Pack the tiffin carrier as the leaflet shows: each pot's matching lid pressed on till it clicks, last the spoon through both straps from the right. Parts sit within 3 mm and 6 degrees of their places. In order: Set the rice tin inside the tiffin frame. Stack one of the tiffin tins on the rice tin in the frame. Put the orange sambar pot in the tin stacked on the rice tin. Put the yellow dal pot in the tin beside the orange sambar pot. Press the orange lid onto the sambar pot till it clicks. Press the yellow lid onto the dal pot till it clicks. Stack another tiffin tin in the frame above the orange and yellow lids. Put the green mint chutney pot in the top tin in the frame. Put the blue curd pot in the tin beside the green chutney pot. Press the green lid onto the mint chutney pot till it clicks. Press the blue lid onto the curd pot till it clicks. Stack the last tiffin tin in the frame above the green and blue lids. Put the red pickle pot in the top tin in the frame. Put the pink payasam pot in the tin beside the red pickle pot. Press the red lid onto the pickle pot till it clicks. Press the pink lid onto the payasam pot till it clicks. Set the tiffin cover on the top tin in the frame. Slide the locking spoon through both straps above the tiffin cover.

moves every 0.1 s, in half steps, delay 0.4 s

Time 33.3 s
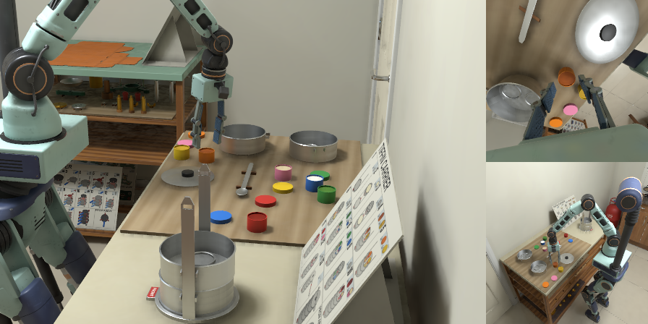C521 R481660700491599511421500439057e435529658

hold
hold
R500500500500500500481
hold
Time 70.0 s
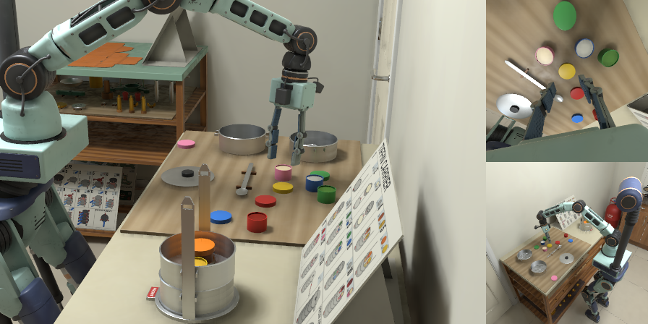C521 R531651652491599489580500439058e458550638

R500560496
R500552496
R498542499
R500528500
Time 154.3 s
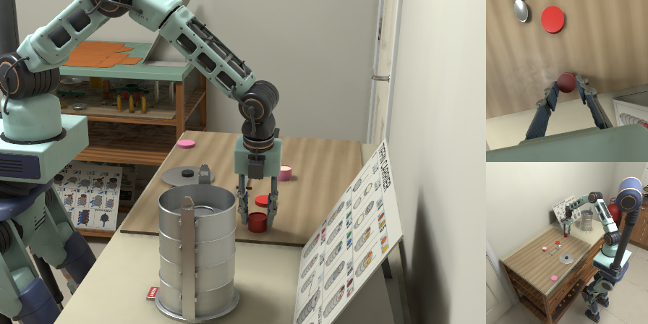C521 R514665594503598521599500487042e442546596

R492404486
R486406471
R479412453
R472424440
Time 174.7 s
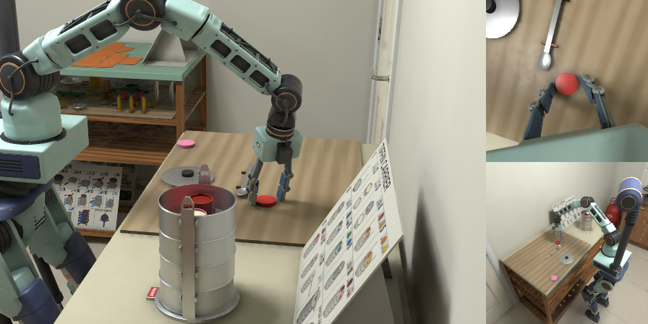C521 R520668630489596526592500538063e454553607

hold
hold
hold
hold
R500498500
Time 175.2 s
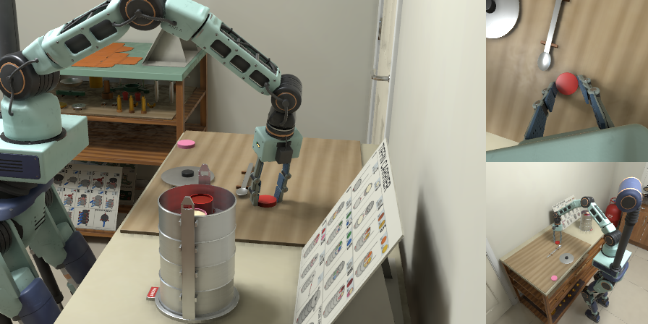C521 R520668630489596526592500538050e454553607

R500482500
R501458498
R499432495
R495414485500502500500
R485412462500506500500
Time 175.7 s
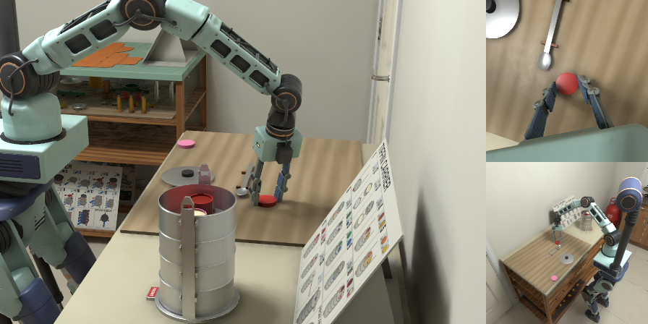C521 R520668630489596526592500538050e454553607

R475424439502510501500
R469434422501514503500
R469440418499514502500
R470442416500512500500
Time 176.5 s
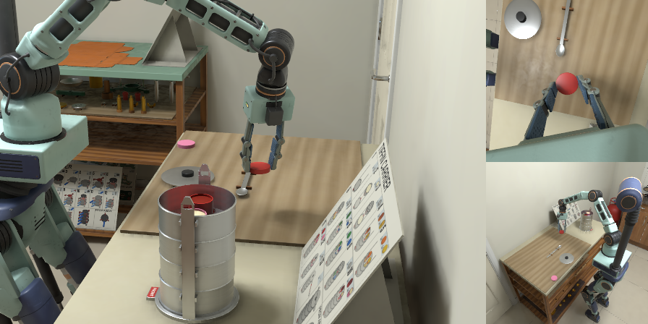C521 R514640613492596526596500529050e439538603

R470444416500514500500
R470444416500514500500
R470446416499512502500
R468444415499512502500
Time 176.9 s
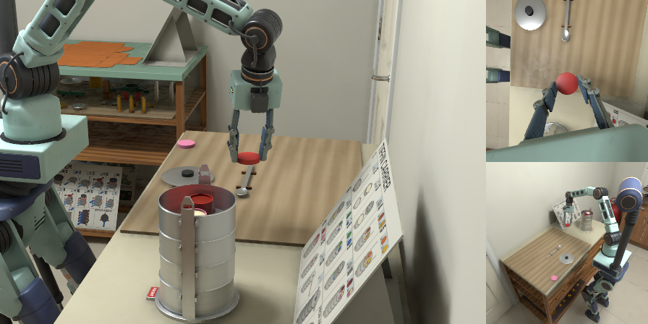C521 R508627594495596527598500519050e431533598

R468444415500514500500
R468444415500514500500
R468444415500514500500
R470444416499514502500
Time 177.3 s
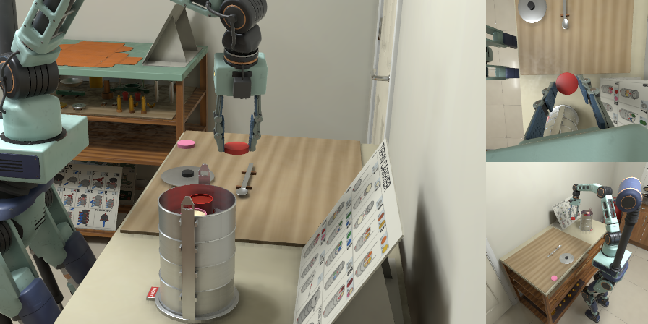C521 R500613573498596527600500508050e424532593

R470450416499514502500
R468468412500512500500
R468494415500512500500
R479534437500510500500
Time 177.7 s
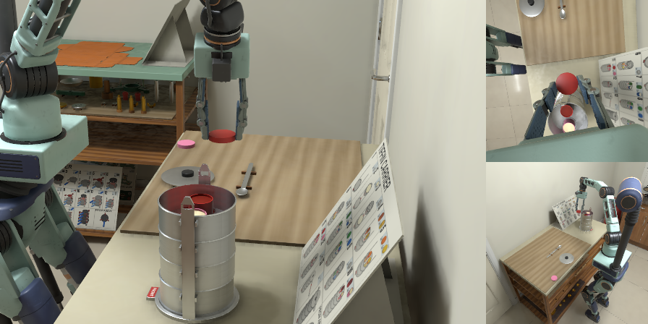C521 R494602556501596528600499498050e423534589

R489566466
R497570489
R499556497
R500540500
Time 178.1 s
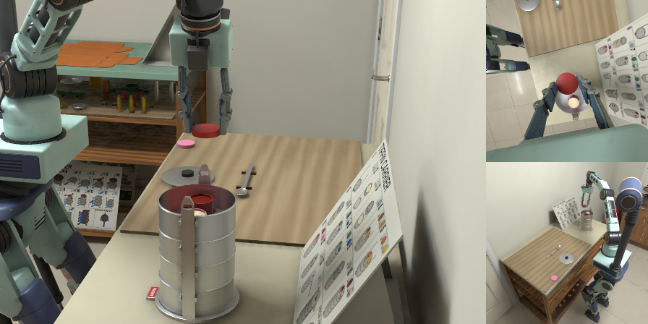C521 R488595538504596527599500489050e424542580

R500528500500502500500
R500514500
hold
hold
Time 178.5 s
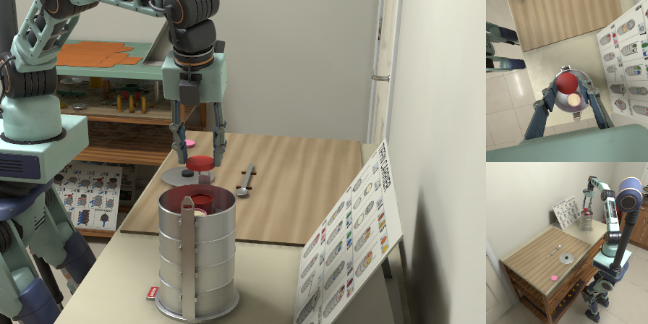C521 R486608533504596527599500487050e422544577

hold
hold
hold
hold
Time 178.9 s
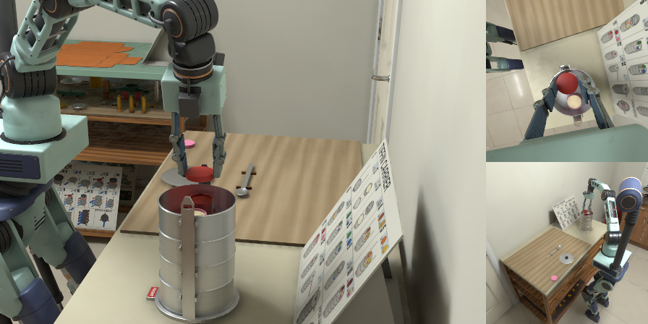C521 R486612533504596527599500486050e422544577

R501518498
R501536498
R501546498
R501542498
R498534499
R498524499
R500520500
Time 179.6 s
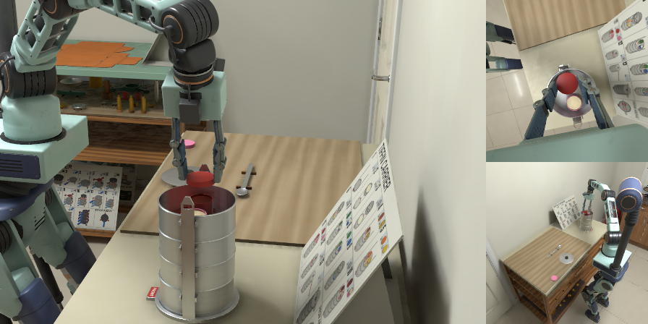C521 R486615533504596528599500486050e422544576

R499520502
R499520502
R499526502
R499526502
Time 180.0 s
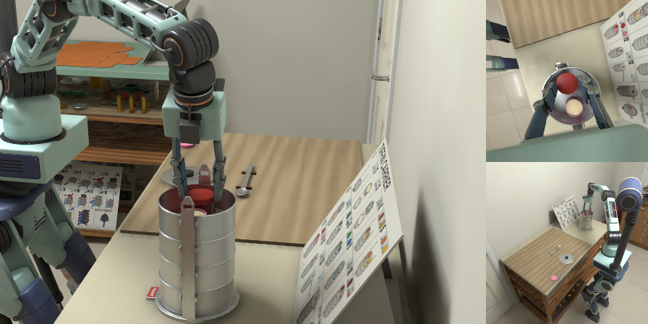C521 R486623533504596528599500486050e422545575

hold
hold
R500512500501500503510
R501502498501500503507
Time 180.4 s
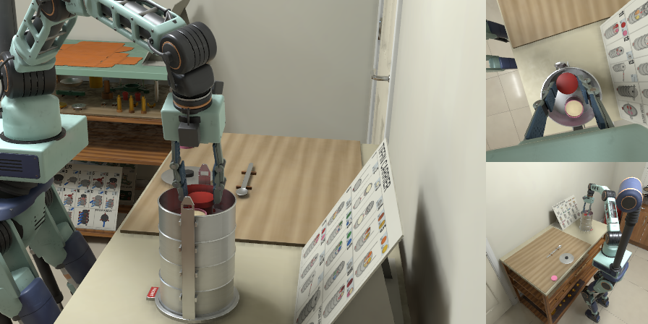C521 R486624533505596527599499486050e422545575

R503494499
R500486500
R500476500
R501458503
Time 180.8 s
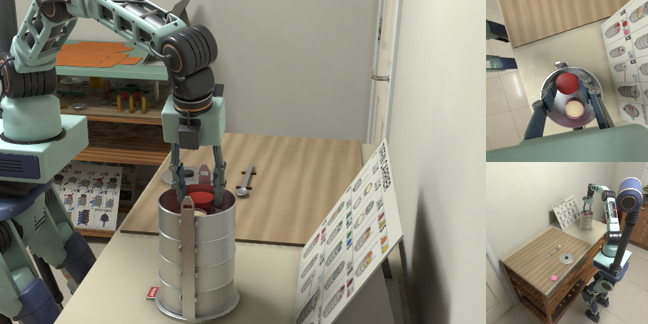C521 R486626533504596528599500486057e422546575

R503440527
R508436555497500501500
R512458592
R512488620495498501500
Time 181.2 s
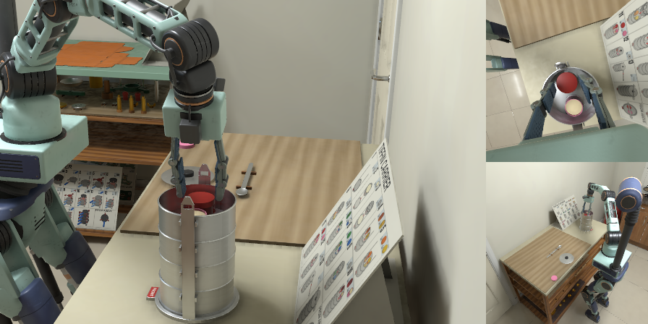C521 R486621533504596527599500486057e422545576

R503510631495498501500
R497518634495500501500
R489526632495500501500
R484528627495500501500
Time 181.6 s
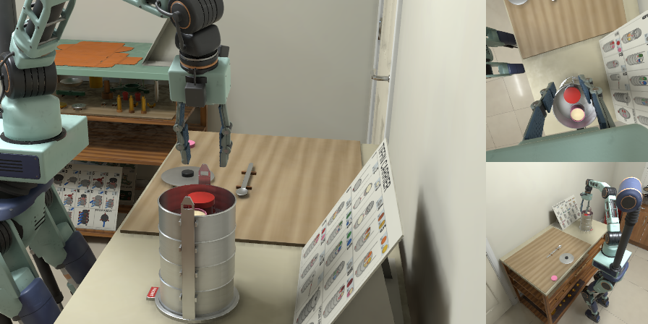C521 R488611547504597526599500486057e419536584

R482530628
R482530628496498502500
R483530629495498501500
R483530629495500501500
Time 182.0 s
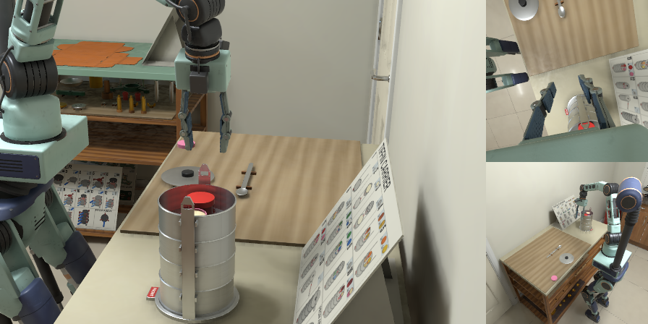C521 R487615576503598521599500486057e412521601

R481530630495500501500
R483528626
R483530629496500502500
R484530627495500501500
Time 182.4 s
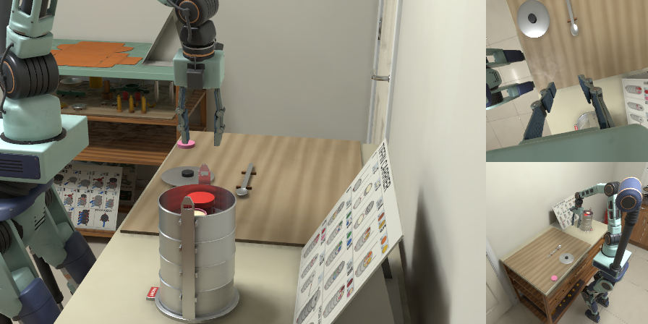C521 R483622604503599516599500486057e407514616

R483530629495498501500
R484528624496500500500
R485530625496500500500
R484530627495500501500
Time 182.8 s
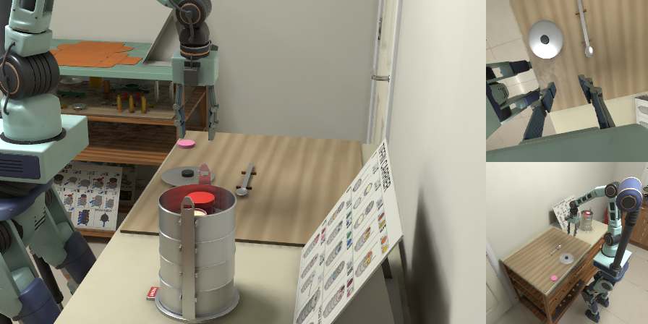C521 R478629632502599512599500486057e403512626

R483530629495500501500
R484528627496500500500
R485528625497500501500
R485528625497500501500
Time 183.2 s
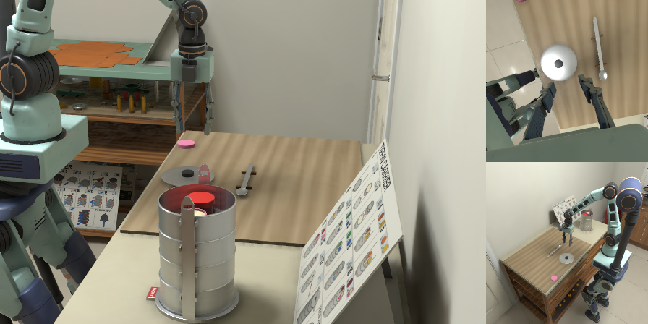C521 R474635660501600508599500487057e406512632

R484530627496500500500
R484530627496500500500
R485528618
R487524603500500500500
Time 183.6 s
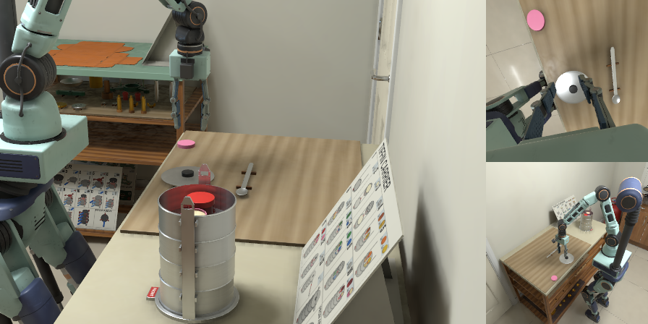C521 R470641688500600503599500487057e417516639

R491518585
R493516568501500498500
R495510548
R495506529
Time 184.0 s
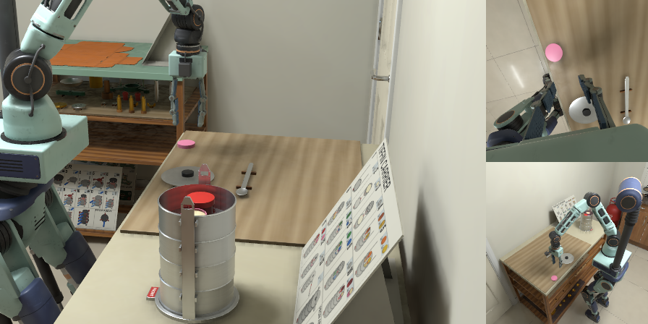C521 R467648715500600500599500487057e428524654

R497502512
R501502503500500500500
hold
hold
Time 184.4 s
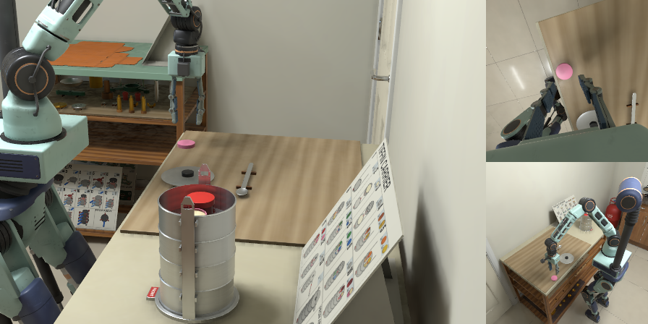C521 R465651728500600500599500487057e432529664

hold
R499516502500500500506
R498536503
R498554503
R498560503
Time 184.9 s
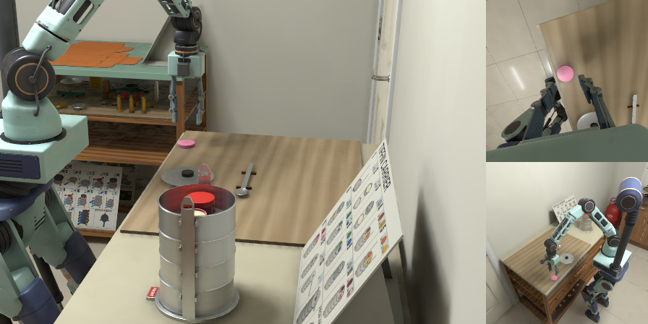C521 R465651729500600500599500487057e433530665

R498554503
R499540502
R500528500
R502520501
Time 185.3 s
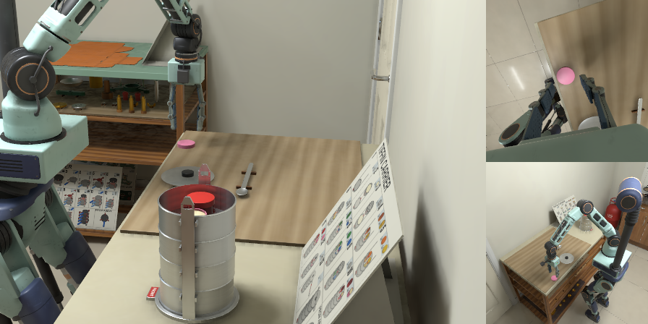C521 R464660729500600499599500487063e436535669

R500510500
R500502500
hold
hold
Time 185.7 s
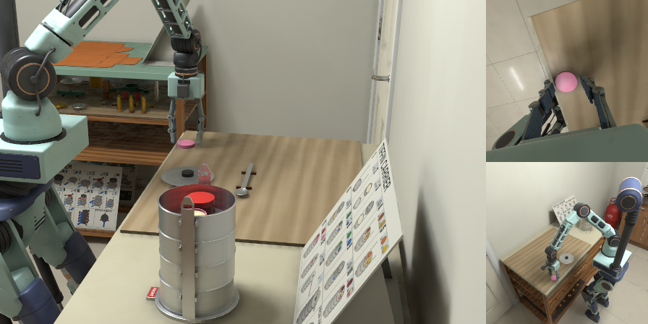C521 R464667730500600500599500487063e438538671

R500500500500500500477
hold
hold
hold
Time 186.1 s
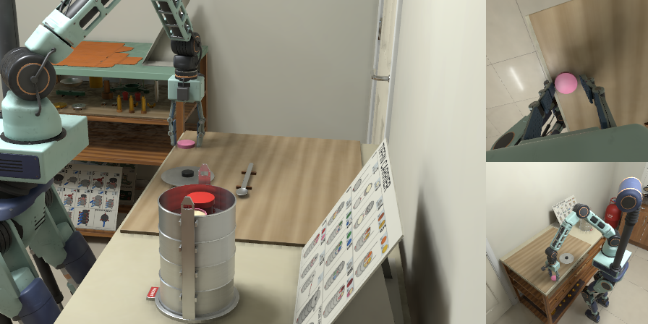C521 R464669730500600500599500487063e438538672

hold
hold
R500496500
R500480500
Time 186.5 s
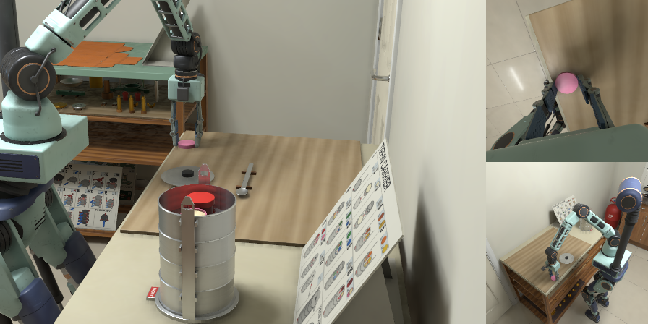C521 R464669730500600500599500487051e438538672

R501458498
R500432488
R502412473
R502416437
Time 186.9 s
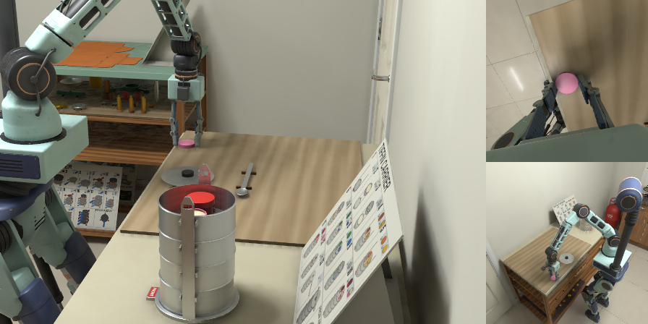C521 R464667730500600500599500487051e438537671

R505436399
R507452379
R507458375
R507462375499500502500
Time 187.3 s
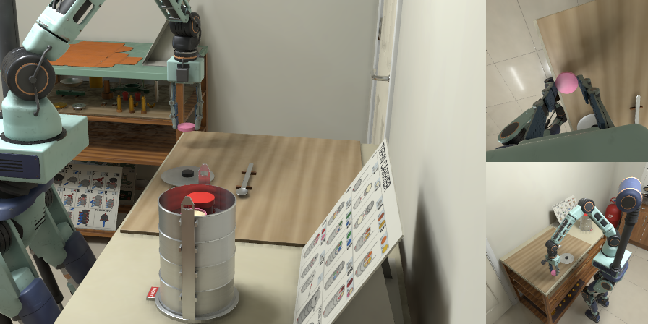C521 R465650723501600500599499487051e431527661

R507464372
R506464374
R507462375
R508462378
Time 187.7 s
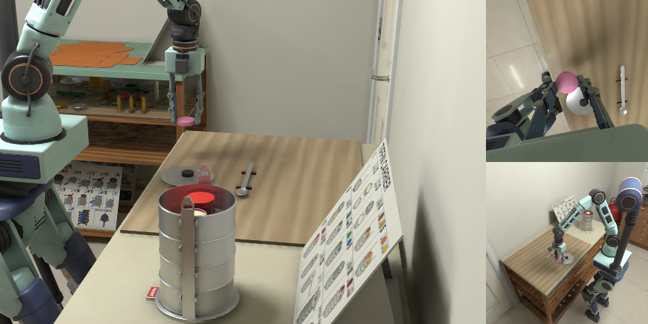C521 R466642700501600500599499487051e422519649

R507462375499502502500
R506462374
R507462375
R509462376
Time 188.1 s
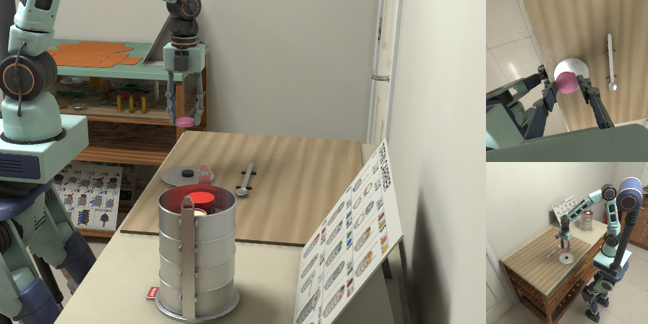C521 R468633673501600501599499487051e408512638

R509462376
R508462378
R507462375
R508462373
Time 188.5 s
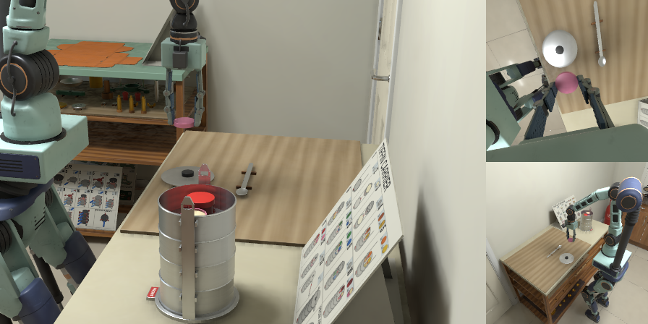C521 R470625645500600501599500486051e396510635

R507462375
R507462375
R508462373500500500500
R509462376
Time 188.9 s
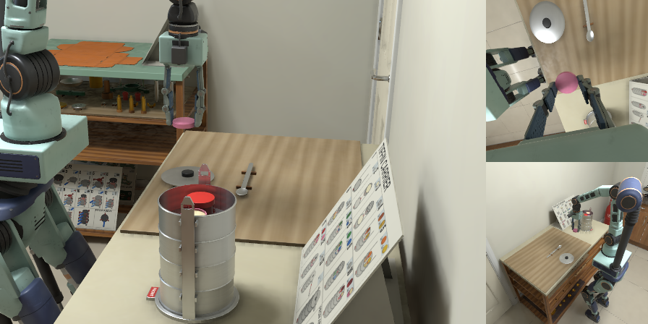C521 R472616618500600501599500486051e394509633

R509464376
R509466376
R510472374
R513486374
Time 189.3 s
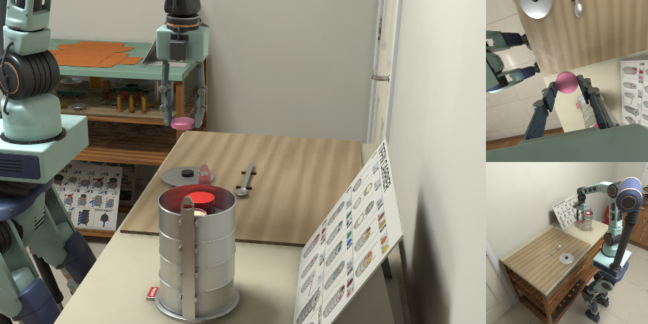C521 R474608590500600501599500487051e398511627

R517502371e542536423
R521522376e542544418
R521536383e543552421
R519538398
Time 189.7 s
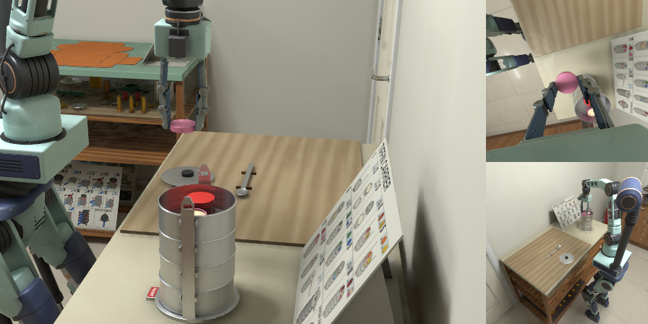C521 R477601563500600501599500487051e406514616

R518534416
R515528435
R512524447
R509516461
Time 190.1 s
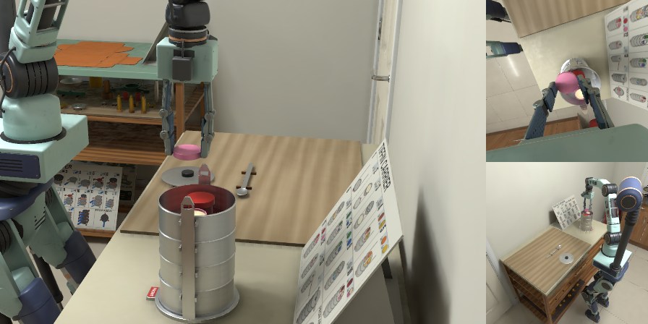C521 R481606537499600501599501487051e416524598

R505512475
R503506488
hold
hold
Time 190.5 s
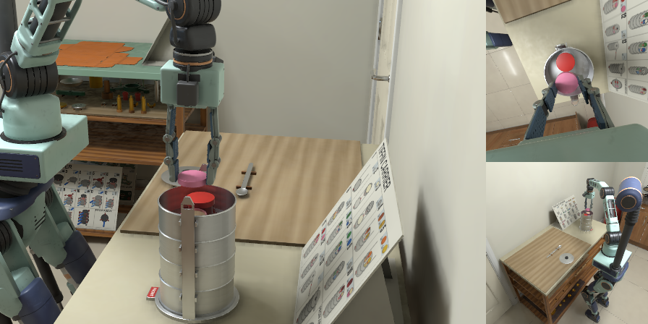C521 R484612523499600500599501487051e423535587

hold
hold
hold
hold
R501516491
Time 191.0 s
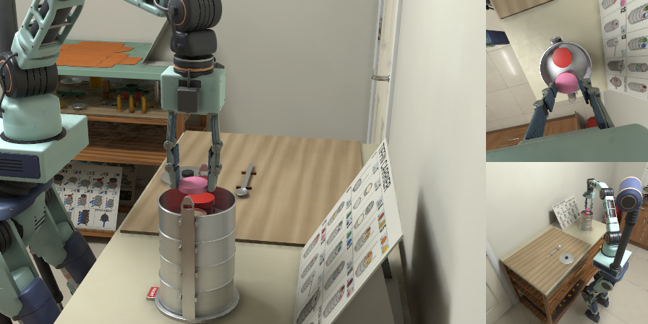C521 R484613521500600500599500487051e424538584

R502532480
R500546479
R500546488
R499538497
R500528500
R500522500
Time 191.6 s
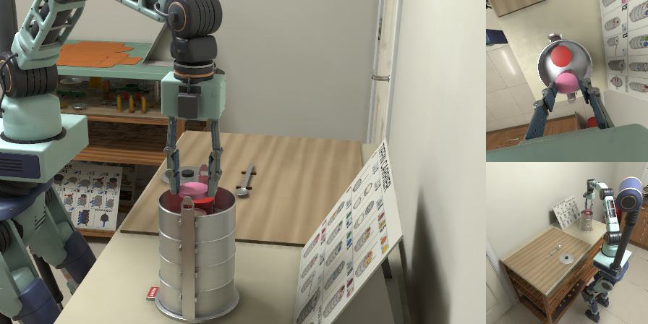C521 R485616519500600500599500487051e425540583

R501524503
R501532503
R499528502
R499528502
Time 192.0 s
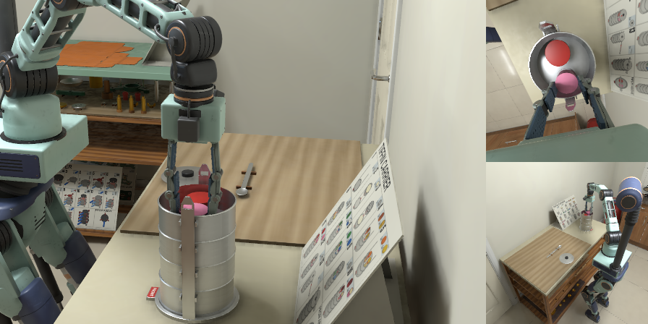C521 R484624517500600500599500487051e425542581

hold
hold
R502514501502500501510
R503502499502500501506
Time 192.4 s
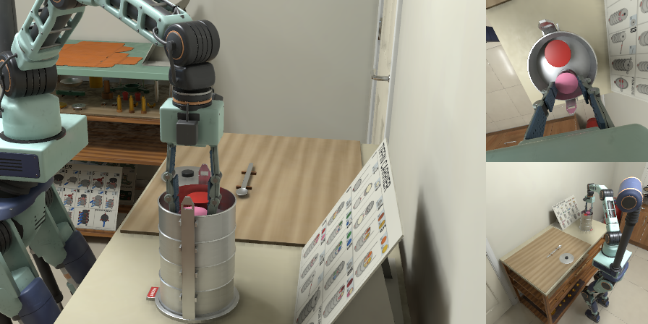C521 R484625518501600499599499487051e425541581

R503500499
R501488498
R500476500
R501460503
R503442523
